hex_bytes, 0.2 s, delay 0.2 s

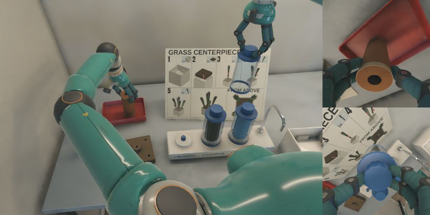R 273 362 642, 0 100 -1, 71 -1 -70, 32, tips 0 -24 145, 12 26 146, -12 24 146. L -170 601 703, 11 98 17, -84 0 54, 39, tips 0 28 145, 12 -28 146, -12 -29 146. Base. Camera 710, -3 69 72, 100 4 0

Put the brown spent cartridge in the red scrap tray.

800800800800800800DDD800800800800800800800800800800800800800800800CE0800800800800800800800800800800800800
